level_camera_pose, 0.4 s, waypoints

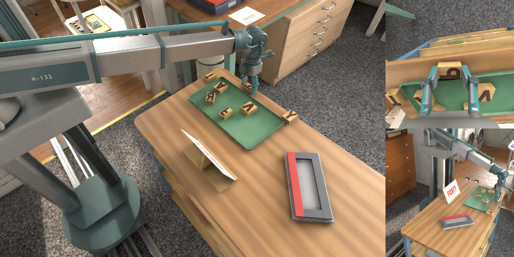R 171 736 780, 0 100 0, 54 0 -84, 49. Camera 761, -7 79 61, 100 9 0
R543684445500600500554500416049

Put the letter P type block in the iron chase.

R545671439500600500542500409038
